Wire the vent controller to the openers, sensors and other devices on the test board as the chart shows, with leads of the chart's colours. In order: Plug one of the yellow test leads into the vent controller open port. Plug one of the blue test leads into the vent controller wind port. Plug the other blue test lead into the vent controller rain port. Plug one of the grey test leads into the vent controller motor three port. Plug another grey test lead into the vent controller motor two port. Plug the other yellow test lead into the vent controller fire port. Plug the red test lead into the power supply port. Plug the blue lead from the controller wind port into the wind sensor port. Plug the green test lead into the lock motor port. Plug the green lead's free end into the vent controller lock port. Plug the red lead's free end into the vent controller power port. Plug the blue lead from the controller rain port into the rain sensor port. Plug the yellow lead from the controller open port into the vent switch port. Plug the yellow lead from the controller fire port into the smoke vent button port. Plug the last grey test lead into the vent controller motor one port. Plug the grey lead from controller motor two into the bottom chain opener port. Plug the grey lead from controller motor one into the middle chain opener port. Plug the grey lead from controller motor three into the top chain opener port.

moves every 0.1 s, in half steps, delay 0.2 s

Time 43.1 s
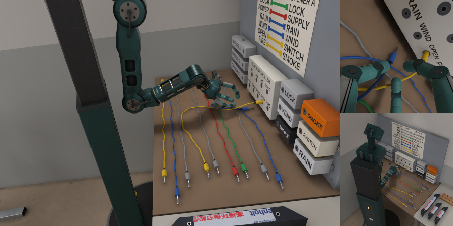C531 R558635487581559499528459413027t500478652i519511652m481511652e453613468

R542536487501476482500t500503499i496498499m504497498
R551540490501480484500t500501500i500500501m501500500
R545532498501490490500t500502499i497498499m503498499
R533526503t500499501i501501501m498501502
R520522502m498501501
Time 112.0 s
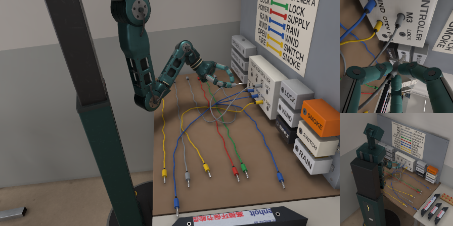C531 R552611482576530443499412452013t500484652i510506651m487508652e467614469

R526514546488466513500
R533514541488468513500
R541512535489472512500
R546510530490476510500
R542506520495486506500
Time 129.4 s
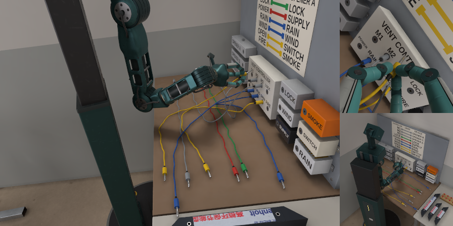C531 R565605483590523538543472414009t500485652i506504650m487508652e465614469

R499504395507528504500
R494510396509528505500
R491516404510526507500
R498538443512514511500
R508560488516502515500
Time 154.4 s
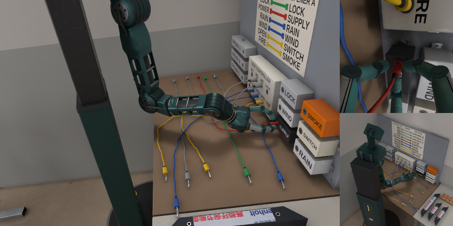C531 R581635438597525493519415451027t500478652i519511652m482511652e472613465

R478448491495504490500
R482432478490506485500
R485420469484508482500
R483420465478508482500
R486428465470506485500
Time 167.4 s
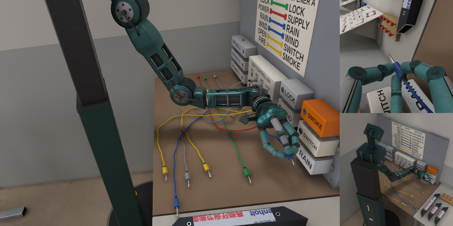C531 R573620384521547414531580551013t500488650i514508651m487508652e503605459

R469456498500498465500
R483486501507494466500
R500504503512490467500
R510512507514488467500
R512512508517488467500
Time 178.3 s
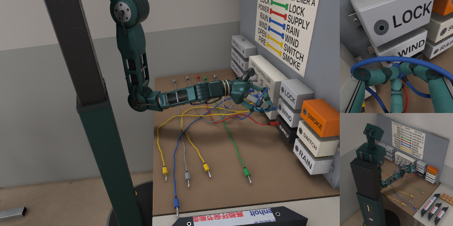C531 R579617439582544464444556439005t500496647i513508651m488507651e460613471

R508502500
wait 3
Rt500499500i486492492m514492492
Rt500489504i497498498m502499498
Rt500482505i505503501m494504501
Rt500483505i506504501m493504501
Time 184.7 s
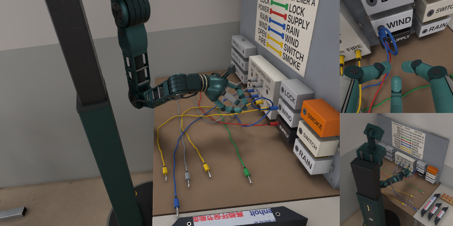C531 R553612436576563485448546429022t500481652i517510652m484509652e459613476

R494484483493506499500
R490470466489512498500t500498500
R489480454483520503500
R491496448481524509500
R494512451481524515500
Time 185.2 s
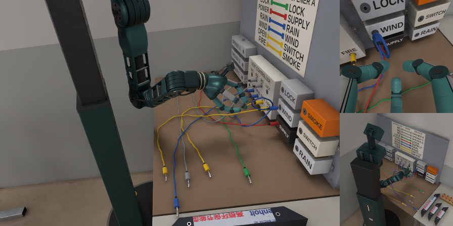C531 R552609431576561477444543429027t500478652i518511652m481511652e460613476

R496520455481522518500
R496528461481522520500
R496532463480520522500
R497534468480520522500
R498534470480518522500
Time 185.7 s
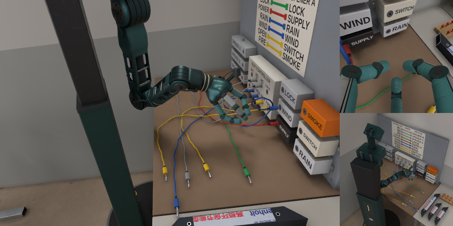C531 R550613419559565452425521437027t500478652i519511652m481511652e461613474

R496534475478516523500
R498532476477514522500
R498532479477514522500
R498532482474512522500
R498532485474510522500
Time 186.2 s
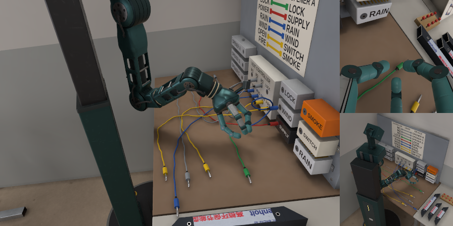C531 R549622411537563432415493447027t500478652i519511652m481511652e461613472

R497530486474508522500
R494532489475506523500
R493534493478504523500
R491538497488502519500
R490538502496502513500
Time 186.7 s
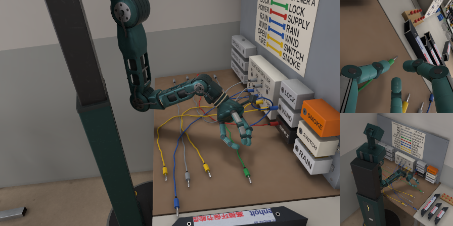C531 R547630406519551416416465459027t500478652i519511652m481511652e462613470

R492524503502500507500
hold
R500502500
hold
hold
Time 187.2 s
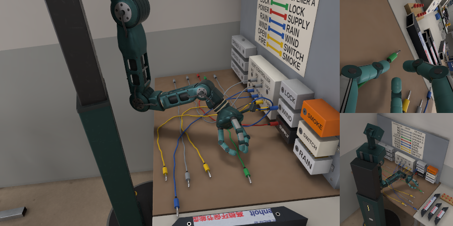C531 R545636407515550415419457461027t500478652i519511652m481511652e462613470

R506510473500502500500
R511522447t500503499i496498499m504497498
R511528439t500501500i500500501m501500500
R508530450t500502499i497498499m503498499
R505528469t500499501i501501501m499501501
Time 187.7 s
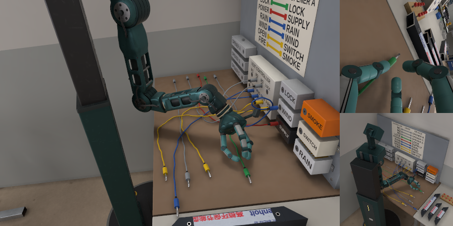C531 R547639400514550415418457461024t500479652i517510652m483510652e465614469

R501524484
R500516494
R501510499
hold
hold
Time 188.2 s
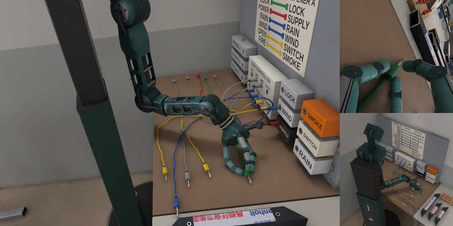C531 R548645394514550414418457461025t500479652i518510653m482510652e468613468

Rt500502500i497498500m502499500
Rt500505500i495497500m504498500
hold
R500502500t500505500i495497499m504498500
Rt500501499i498499499m501499499
Rt500504498i495497497m505497497
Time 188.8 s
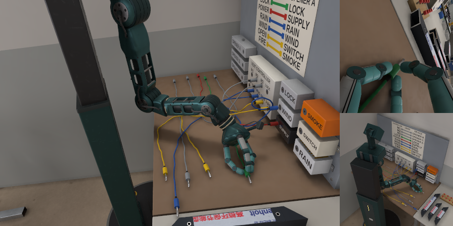C531 R548646394514550415419457461016t500483653i514508653m485509653e468614468

hold
Rt500503499i498499499m504498499
hold
hold
R497492500m504498498
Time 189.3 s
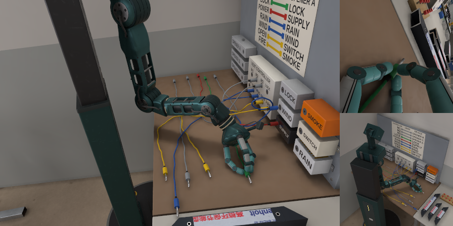C531 R548646394514550415419457461012t500484652i509505650m486508652e468613468

R492480500
R483466503496498502500
R480458506493494504500
R479450513489486512500
R482446516484480515500
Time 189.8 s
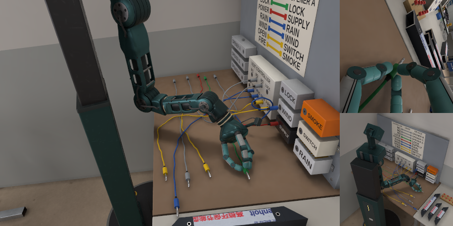C531 R546641394515549414419455461012t500484652i509505650m486508652e466614468

R488450522481476518500
R494454524479476519500
R497458527479476519500
R501462528479476519500
R502466530479474519500
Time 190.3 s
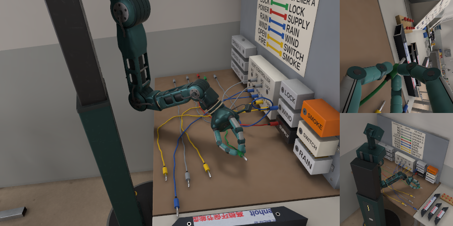C531 R543628399525538411435438455012t500484652i509505650m486508652e461613471

R505468530479474519500
R510470531478474518500
R511472532478476518500
R511474532479476519500
R514474532479476519500
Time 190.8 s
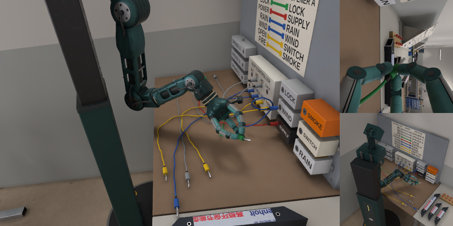C531 R544619407541527413458421456012t500484652i509505650m486508652e456613473

R517476532479474519500
R517476532479474519500
R517478532481474518500
R518478533481476518500
R521480533479476519500
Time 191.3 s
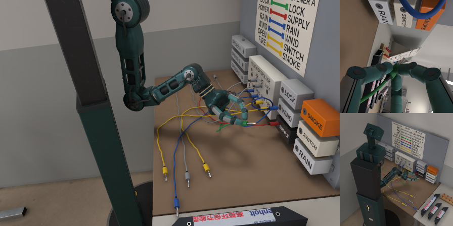C531 R549612416556519420482408465012t500484652i509505650m486508652e455613472

R522480532479476519500
R522482532479474519500
R522482532479474519500
R524482530481474518500
R525484532481474518500
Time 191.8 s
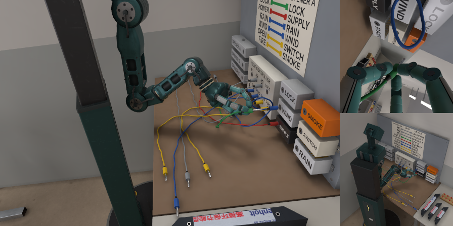C531 R554607425570516431505402481012t500484652i509505650m486508652e457613470

R527486530479476519500
R528486529478476518500
R531488529479474519500
R532488527479474519500
R532488524481476518500
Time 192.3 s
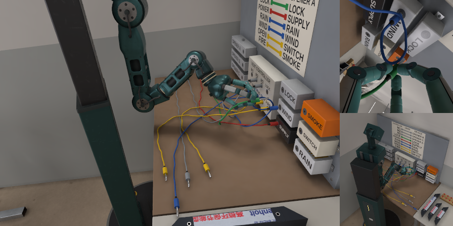C531 R561603433582517445523403503012t500484652i509505650m486508652e463613469

R533492520482478516500
R532494516488484510500
R530496512
R519498506
R509498503
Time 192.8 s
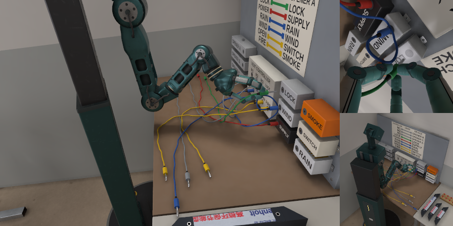C531 R570601439588521458533408522012t500484652i509505650m486508652e472613468

hold
hold
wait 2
R506500500500500503500
R511500502499500507500
R517498502500500506500
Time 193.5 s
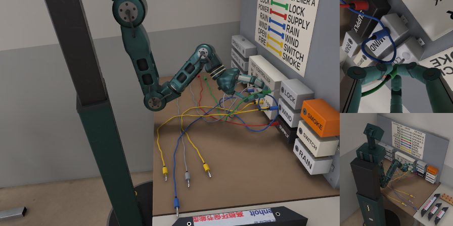C531 R572601440588521458533408522012t500484652i509505650m486508652e475613468

R520500502
R521500501
R518500501
R511498500
hold
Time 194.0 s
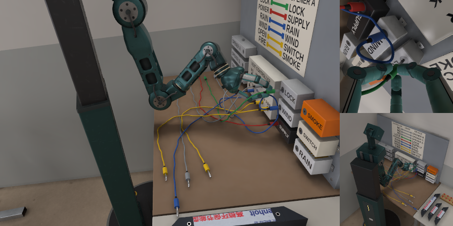C531 R576601440588524458536409522012t500484652i509505650m486508652e480612469

hold
hold
Rt500507497i496498498m507496496
R501502499i495497498m509495496
R504502498t500508497i495497498
R510502498
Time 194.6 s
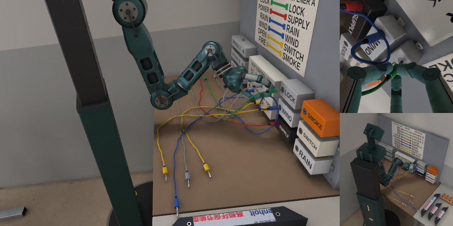C531 R577600440588524458536409522010t500484652i507504650m487508652e482612468

R514500500i498499499m509495496
R516500501t500509496i496498498m511494495
Rt500511495i494497496m513492493
Rt500513494i493496495m515491492
Rt500514493i491495494m517490490
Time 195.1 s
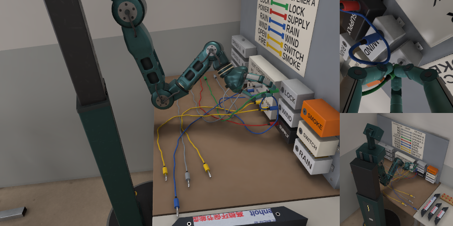C531 R579600440588524458535409522007t500485652i504502649m487507652e483612468

Rt500516492i489494493m519489489
Ri489493492m520489488
Rt500514492i491495493m517490489
Rt500506496i501500499m508495495
Rt500496499i512507503m497502499
Rt500493501i515509505m493504501
Rt500493501i514508505m493504502
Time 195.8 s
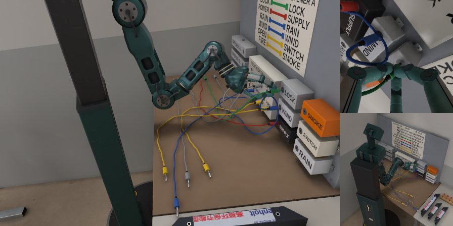C531 R579601440588524458535409522007t500484652i504502648m487507651e483612468

Rt500494501
Rt500496500m498501500
hold
R498502496500492497500t500498501
R495504490500480492500
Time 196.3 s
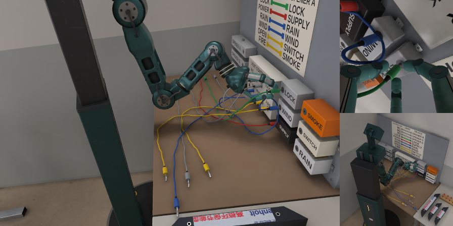C531 R580601440588524458536409522029t500477652i519511653m480511653e484612468

R491506486501472484500
R488504483501468482500
R490502488501474484500t500499500
Rt500501500
hold
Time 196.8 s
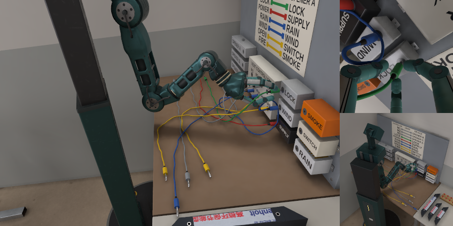C531 R578601438596515477521406527030t500476653i520511653m480511652e474613467

hold
Rt500506500i495497500m504498501
R499500499
Rt500506500i495497500m504498500
Rt500506499i494497499m506497499
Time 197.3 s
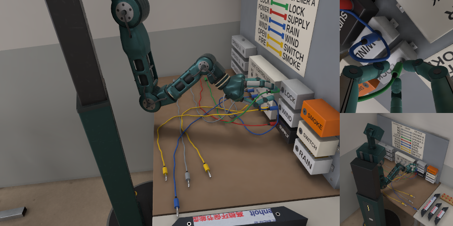C531 R578601438597513480518406528025t500480653i518510653m482511653e472613467

Rt500506499i494497499m505497499
Rt500505500i499499500m505497500
Rt500499500i500500499m504498500
Rt500508496i488493494m510494495
Rt500516492i479488488m518490489
Rt500517491i478487487m519489487
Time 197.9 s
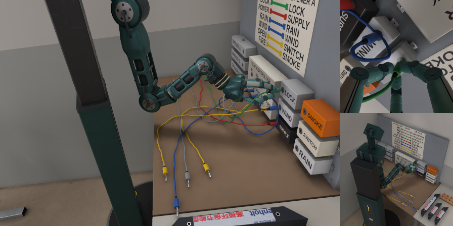C531 R578601437597513480518406528013t500485653i514508653m488507653e471613467

R506500500
R511500500
R520500499t500517491i478487486m520489487
R527500500t500519490i476486484m522487485
R533500500t500521488i474485481m524486482
R538500500i473484481m525485481
